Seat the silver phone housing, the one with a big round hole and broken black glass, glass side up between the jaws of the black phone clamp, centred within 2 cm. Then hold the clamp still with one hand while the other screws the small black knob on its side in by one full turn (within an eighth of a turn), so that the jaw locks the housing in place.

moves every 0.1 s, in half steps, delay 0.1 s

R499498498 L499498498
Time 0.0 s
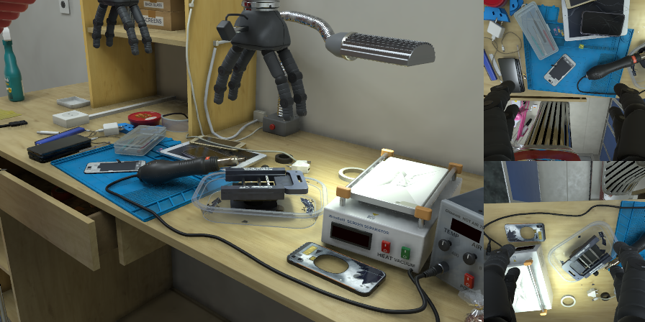C522 R511550445500600500424500565126t518426647i518574647m482574647r482426647e459483381 L433540535500600500576500435126t518574647i518426647m482426647r482574647e358494564

R499502498 L499502498
R499514498e495504508 L499514498e503526505
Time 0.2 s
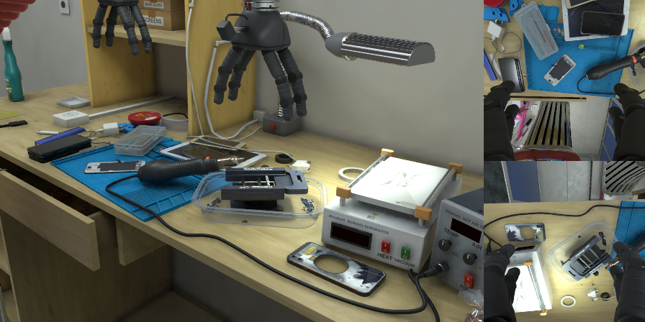C522 R511550445500600500424500565126t518426647i518574647m482574647r482426647e459483381 L433540535500600500576500435126t518574647i518426647m482426647r482574647e358494564

R500530500e493514511 L500532500e506550506
R498544501e495526510 L498546501e507562507
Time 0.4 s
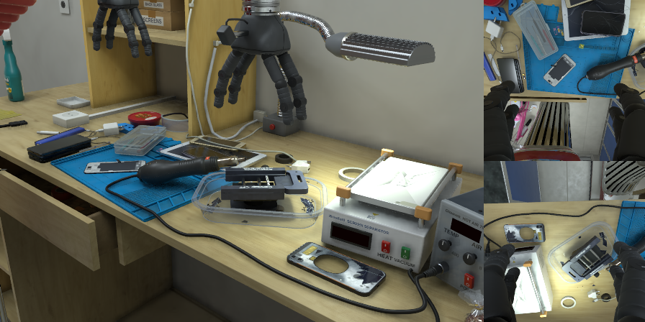C522 R511552445500600500424500565126t518426647i518574647m482574647r482426647e459483382 L433542534500600500576500435126t518574647i518426647m482426647r482574647e358496564

R500552500e496530509 L500552500e505560509
R499548498e497532507 L499548498e504556507
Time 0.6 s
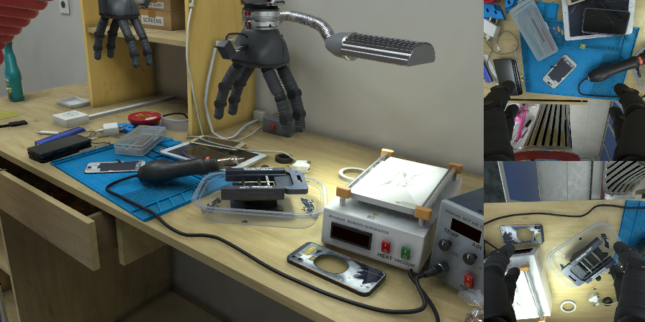C522 R511558445500600500424500565126t518426647i518574647m482574647r482426647e458486383 L433548535500600500576500435126t518574647i518426647m482426647r482574647e359503565

R499542498e497534507 L499542498e504554507
R499538498e497532507 L499536498e503548505
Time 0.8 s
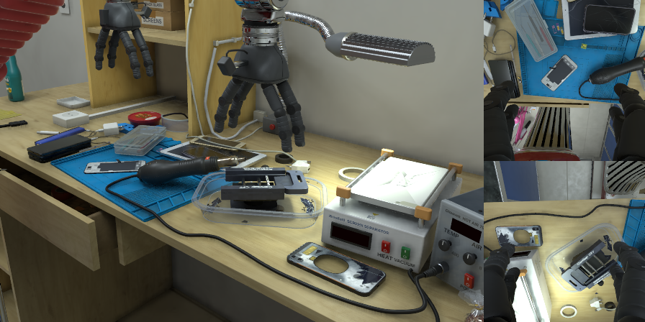C522 R511563445500600500424500565126t518426647i518574647m482574647r482426647e458489384 L433553535500600500576500435126t518574647i518426647m482426647r482574647e359509566

R497540499e497532507 L499540498e504550507
R497538499e497532507 L499538498e504550507
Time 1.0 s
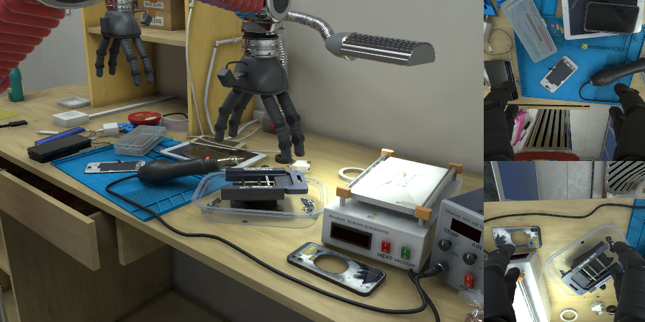C522 R511568445500600500424500565126t518426647i518574647m482574647r482426647e457493384 L433558535500600500576500435126t518574647i518426647m482426647r482574647e360515566

R499534498e494530506 L497534499e506548506
R499520498e493522507 L497520499e505538504
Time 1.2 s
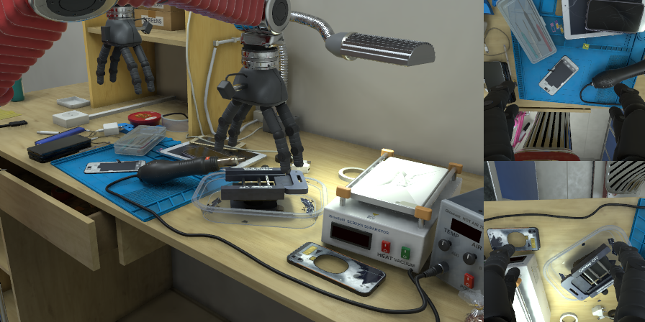C522 R511573445500600500424500565126t518426647i518574647m482574647r482426647e457496385 L433563535500600500576500435126t518574647i518426647m482426647r482574647e360520567

Re491508505 Le503520501
hold
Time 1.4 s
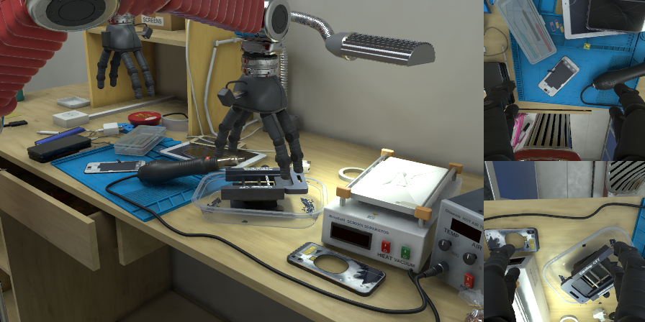C522 R511575445500600500424500565126t518426647i518574647m482574647r482426647e456499385 L433565535500600500576500435126t518574647i518426647m482426647r482574647e361525568

hold
hold
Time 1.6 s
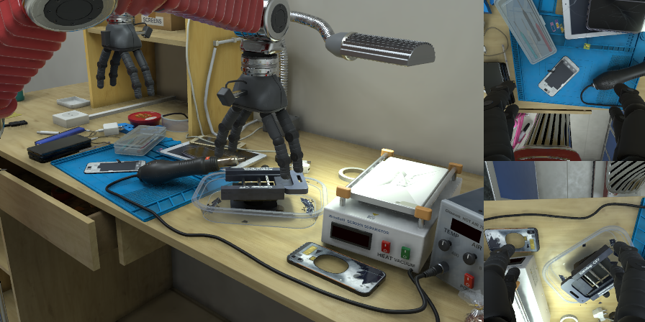C522 R510574445500600500424500565126t518426647i518574647m482574647r482426647e456499386 L433564535500600500576500435126t518574647i518426647m482426647r482574647e361525567

L499500498
hold
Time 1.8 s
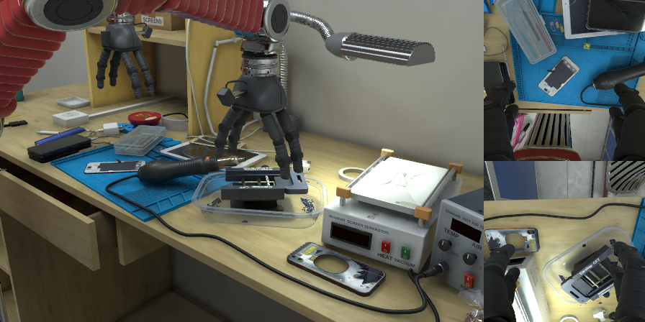C522 R511575445500600500424500565126t518426647i518574647m482574647r482426647e456499386 L433564535500600500576500435126t518574647i518426647m482426647r482574647e361525567

Rt500494497i500506497m500506497r500494497
Rt500485491i500516492m500516492r500484492
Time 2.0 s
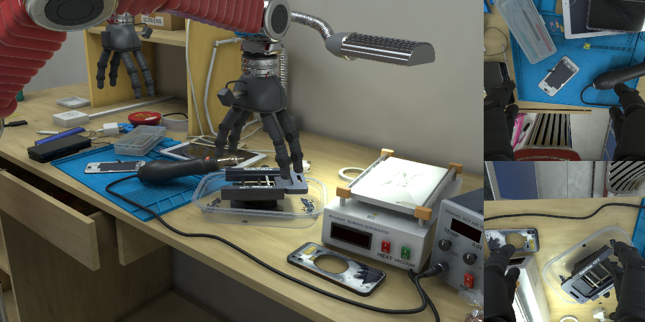C522 R511575445500600500424500565126t518426647i518574647m482574647r482426647e456499386 L433565535500600500576500435126t518574647i518426647m482426647r482574647e361525567

Rt500478485i500524486m500524486r500476486
R499498498t500479484i500523485m500523485r500477485
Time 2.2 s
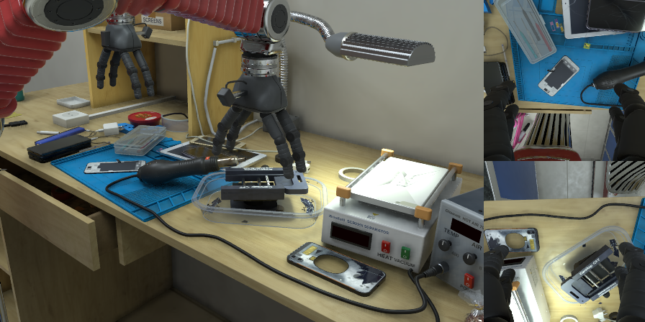C522 R511575445500600500424500565126t518416641i518584642m482584642r482416642e456499386 L433565535500600500576500435126t518574647i518426647m482426647r482574647e361525567

L499498498
Ri500507494m500507494r500493494
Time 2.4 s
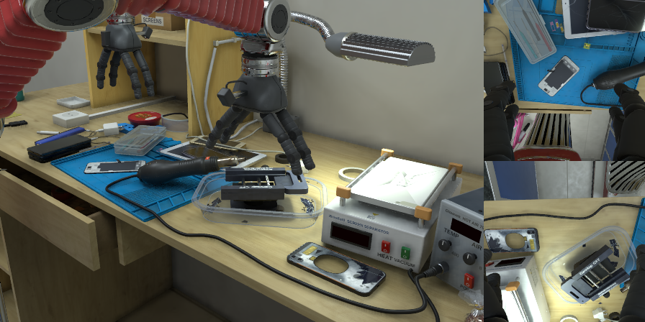C522 R511575445500600500424500565126t518402630i518598633m482598633r482402633e456499386 L433565535500600500576500435126t518574647i518426647m482426647r482574647e361525567

hold
hold
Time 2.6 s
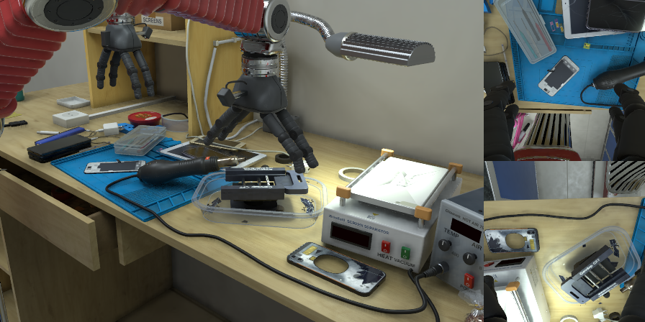C522 R511575445500600500424500565126t518399628i518602629m482602629r482398629e456499386 L433565535500600500576500435126t518574647i518426647m482426647r482574647e361525567

R509506492t500502501i500498501m500498501r500502501 L503498493501504494500t500498500i500502500m500502500r500498500
R522514482i500497502m500497502r500503502 L510500486504508491500t500494500i500506500m500506500r500494500
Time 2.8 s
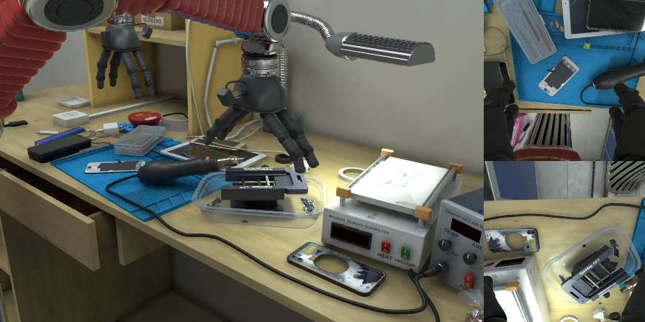C522 R511575445500600500424500565126t518399627i518602629m482602629r482398629e456499386 L433565535500600500576500435126t518574647i518426647m482426647r482574647e361525567

R536526471t500507504i500490507m500490507r500510507 L517502478505512485500t500491500i500509500m500509500r500491500
R550534462t500501500i500500499m500500499r500500499 L523504472506514480500t500490500i500510500m500510500r500490500
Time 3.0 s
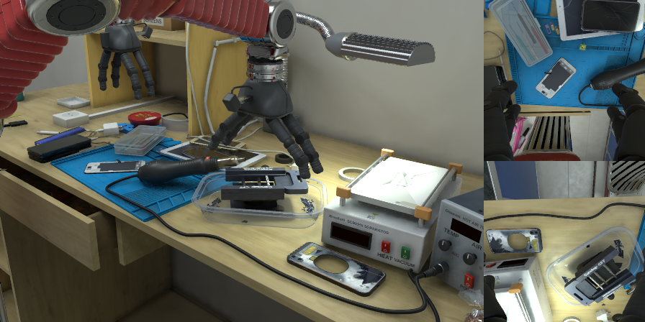C522 R514577442500600500424500565126t518401628i518600631m482600631r482400631e457500386 L435565533505600502573498432123t518570647i518430647m482430647r482570647e361525567

R560542456t500502502i500498500m500498500r500502500 L527504467508518474500t500491500i500510500m500510500r500490500
R565546453t500508505i500490506m500490506r500510506 L530504465508520471500t500493500i500510500m500510500r500490500
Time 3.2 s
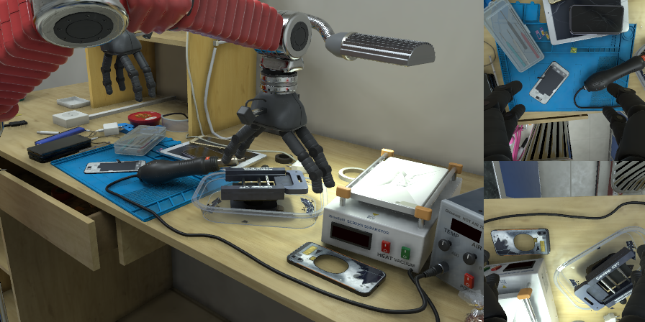C522 R520581438499600500424500565126t518403629i518597632m482597632r482403632e459504385 L438566530513599504569493428110t518563647i518437647m482437647r482563647e361525567

R567550449t500501501i500499500m500499500r500501500 L530506465507522470500t500494500i500511500m500511500r500489500
R569550448t500499500i500502499m500502499r500498499 L529506463508522471500t500495500i500511500m500511500r500489500
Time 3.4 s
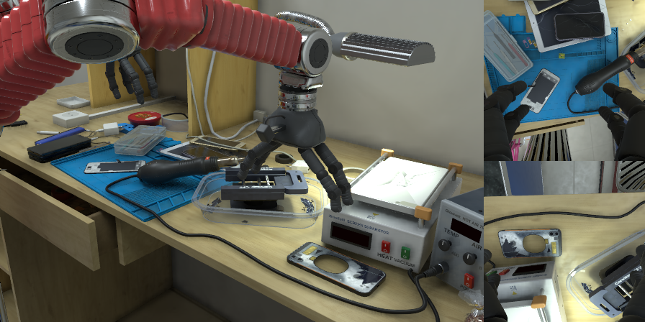C522 R525586434499600500424499565126t518405631i518595633m482595633r482405633e462508385 L441566527522598505564490423101t518559647i518442647m482442647r482558647e361526568

R567548452 L529506463508522471500t500494500i500511500m500511500r500489500
R559548459 L532506464508522471500t500493500i500511500m500511500r500489500
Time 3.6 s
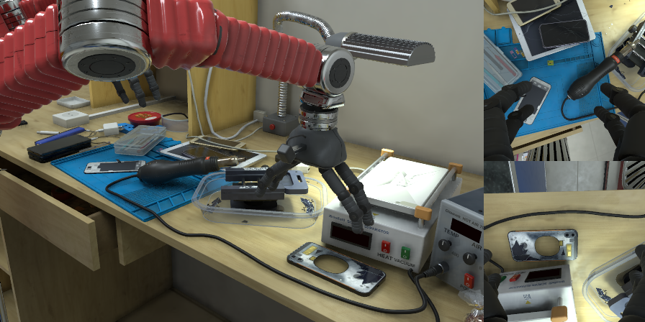C522 R535593427499600500424499565126t518404631i518595633m482595633r482405633e466513386 L445567522535593506553485417089t518555647i518450647m482450647r482550647e361527568

R545550474 L530506465508520471500t500492500i500511500m500511500r500489500
R531550490 L530506465508520471500t500492500i500512500m500512500r500488500
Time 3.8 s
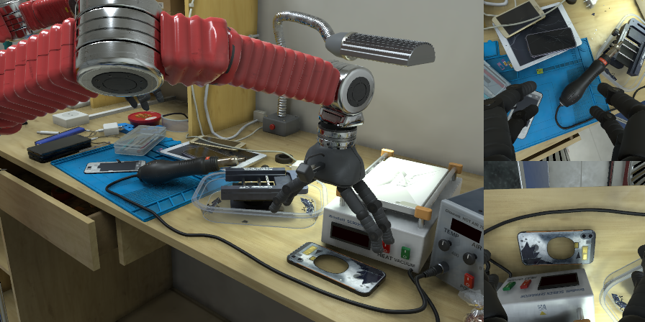C522 R541598423499600500424499565126t518404631i518597632m482597632r482403632e469518387 L449568518545589505544482412078t518550647i518457647m482457647r482543647e361528568

R517546501 L530508465507522470500t500491500i500512500m500512500r500488500
R510542508 L530508465505522471500t500491500i500512500m500512500r500488500
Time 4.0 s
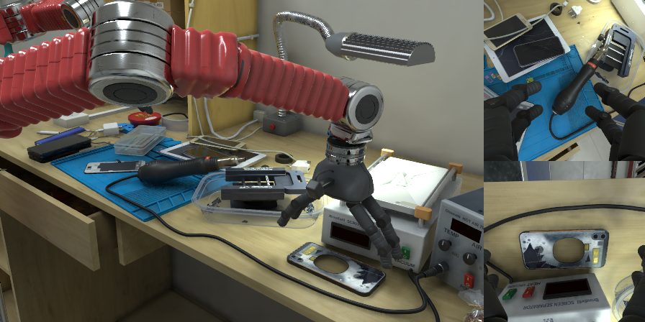C522 R543603422499600500424499565126t518404631i518597632m482597632r482403632e471522390 L452569515553585504538481409069t518546647i518462647m482462647r482538647e362530568

R505532509 L528506466507522472500t500491500i500512500m500512500r500488500
R503522505 L530506465508522471500t500491500i500511500m500511500r500489500
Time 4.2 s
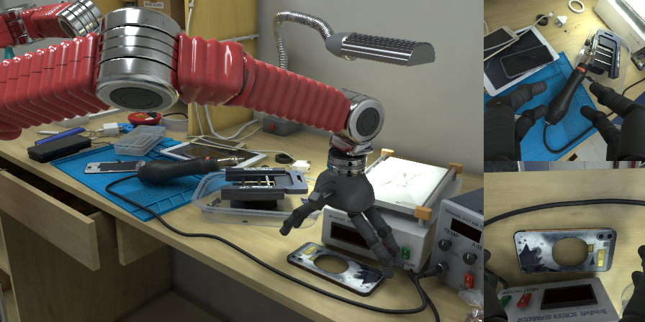C522 R544608423499600500424500565126t518404631i518597632m482597632r482403632e473524391 L456570511562579501528479406056t518541647i518469647m482469647r482531647e362532569

R501510502 L530508465508520471500t500490500i500506500m500506500r500494500
L530506465508520471500t500489500i500504500m500504500r500496500
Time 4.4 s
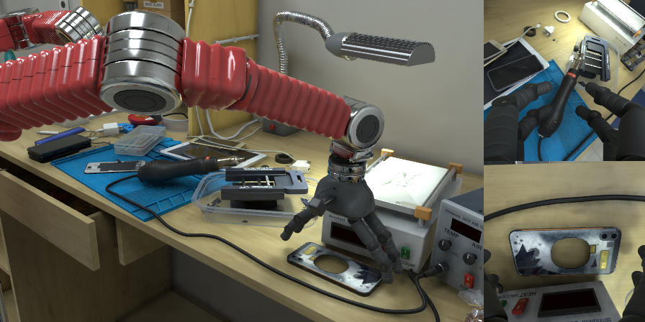C522 R545611424500600500424500565126t518404631i518597632m482597632r482403632e474525393 L460571506572570497516480403040t518534647i518477647m482477647r482523647e363535569

L530508465507522470500t500489500
L530508465507522470500t500496499i500507498m500507498r500493498
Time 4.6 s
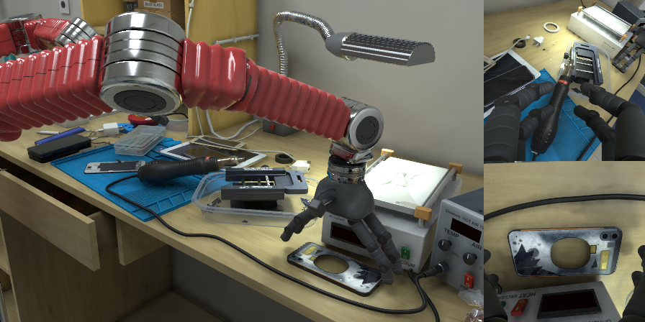C522 R545611424500600500424500565126t518404631i518597632m482597632r482403632e474525393 L464571503578562493506482402032t518526647i518479647m482479647r482521647e364538568

L532508464508522471500t500488496i500520493m500520493r500480493
L530506465508520471500t500497500i500499500m500499500r500501500
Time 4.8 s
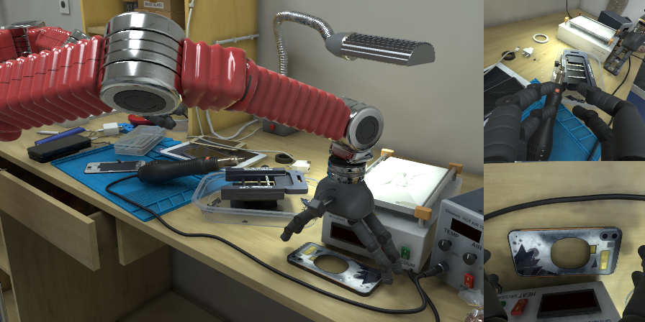C522 R545611424500600500424500565126t518404631i518597632m482597632r482403632e474525393 L468572499584553488496484401024t518523646i518483646m482483646r482518646e365542568

L526506470508518474500t500493498i500505498m500505498r500495498
L524506474507518477500t500503502i500489503m500489503r500510503
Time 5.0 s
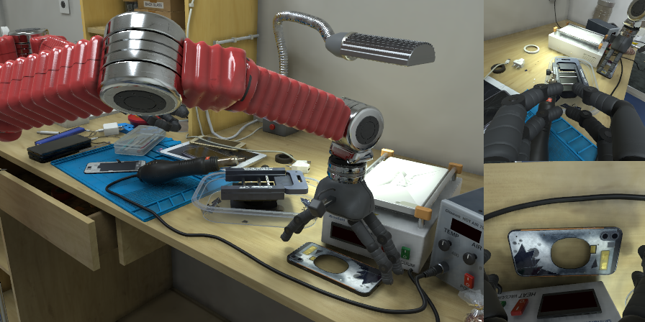C522 R545611424500600500424500565126t518404631i518597632m482597632r482403632e474525393 L471573495588545483487488402014t518518645i518488644m482488644r482512644e366547567

L521504477505514481500i500493502m500493502r500507502
L517502482504512483500r500507502
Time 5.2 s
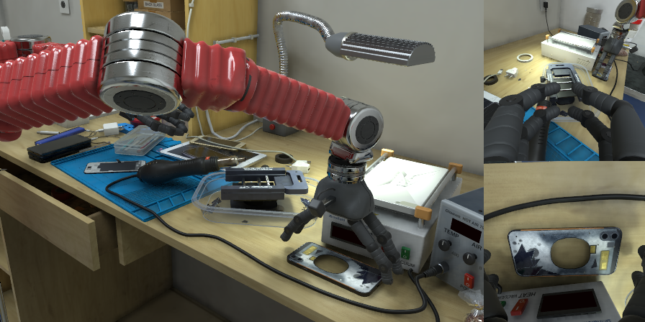C522 R545611424500600500424500565126t518404631i518597632m482597632r482403632e474525393 L473574493590540480481491402014t518517645i518487644m482487644r482513644e367551567

R499498498 L512502485504508488500
L507502489502506492500
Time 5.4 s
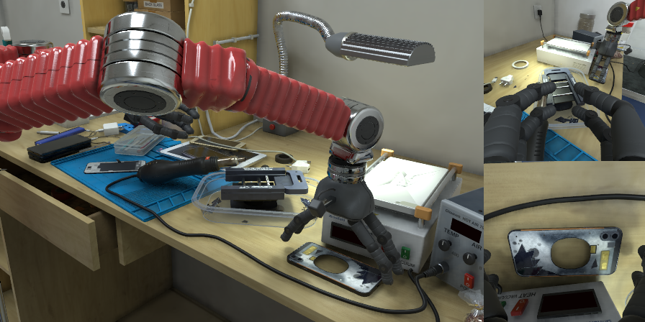C522 R545611424500600500424500565126t518404631i518597632m482597632r482403632e474525393 L476574490591533475476495403023t518520647i518481646m482481646r482519646e367554566

hold
hold
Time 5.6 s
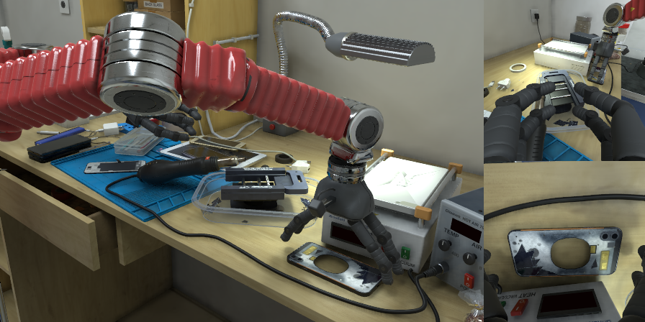C522 R545611424500600500424500565126t518404631i518597632m482597632r482403632e474525393 L476574489591531474474496404024t518520647i518480647m482480647r482520646e368556566

hold
hold
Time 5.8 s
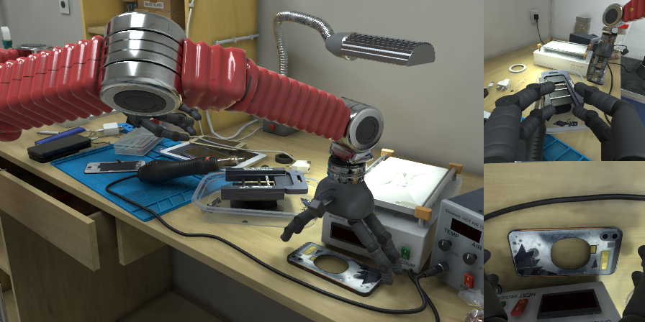C522 R545611424500600500424500565126t518404631i518597632m482597632r482403632e474525393 L476574489591531474474496404024t518520647i518480647m482480647r482520646e368556566

hold
R499496498 L499496498
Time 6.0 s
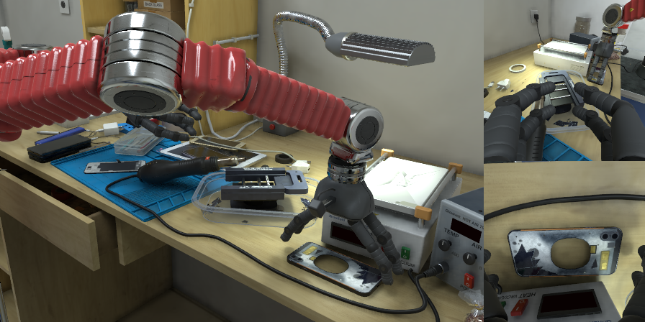C522 R545611424500600500424500565126t518404631i518597632m482597632r482403632e474525393 L476574489591531474474496404024t518520647i518480647m482480647r482520646e368556566

R497494499 L499494498
hold
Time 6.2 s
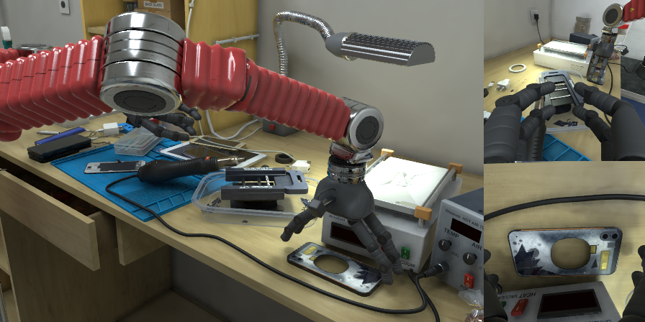C522 R545611424500600500424500565126t518404631i518597632m482597632r482403632e474525393 L476574489591531474474496404024t518520647i518480647m482480647r482520646e368556566

hold
hold
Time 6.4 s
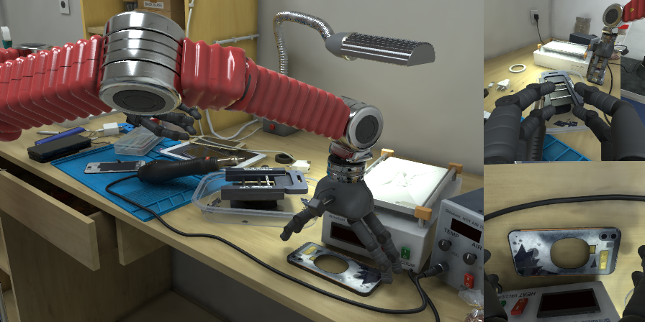C522 R545611424500600500424500565126t518404631i518597632m482597632r482403632e474525392 L476574489591531474474496404024t518520647i518480647m482480647r482520646e368556566

R499500498
R499502498
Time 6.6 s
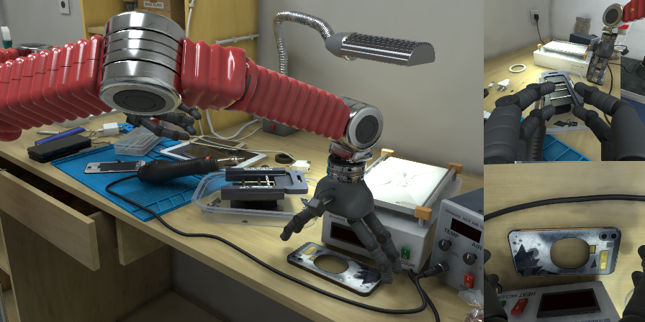C522 R545611424500600500424500565126t518404631i518597632m482597632r482403632e474525392 L476574489591531474474496404024t518520647i518480647m482480647r482520646e368556566

R500504500
R500504500
